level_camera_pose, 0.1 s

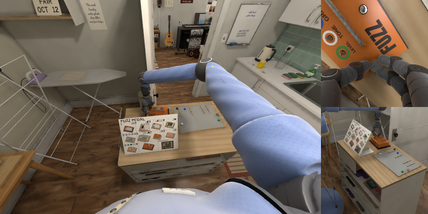R -120 786 692, 0 100 0, -63 0 -78, 13, tips 0 -19 175, 15 16 177, -15 15 177. Base. Camera 867, 0 73 68, 100 0 0
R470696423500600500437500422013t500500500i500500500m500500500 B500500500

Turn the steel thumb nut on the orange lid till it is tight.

R470697423500600500410500456000t500506498i500496499m500496499
